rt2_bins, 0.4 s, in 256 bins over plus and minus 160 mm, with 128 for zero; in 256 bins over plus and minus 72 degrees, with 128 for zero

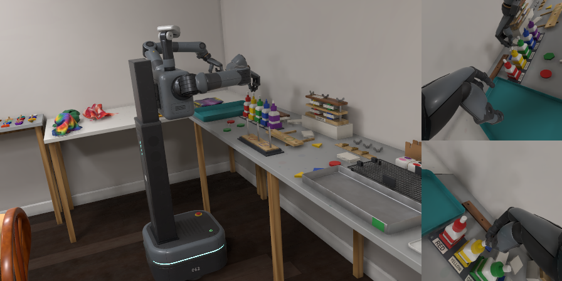R 610 153 198, 0 0 -100, 97 25 0, 0, tips 17 40 124, 24 53 125, 6 52 124, -13 40 67. L 477 422 269, 0 1 -100, -86 51 0, 39, tips 17 -9 124, 27 -84 125, 6 -44 75, -13 -40 66. Base. Camera -482 -2172 669, 30 91 -29, 93 -34 -10

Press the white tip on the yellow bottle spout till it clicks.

0 128 128 115 128 128 128 255 128 129 128 128 127 128 128 127 128 128 128 125 128 128 128 128 128 128 152 128 128 128 128 128 128 128 128 128 128 128 128 128 128 128
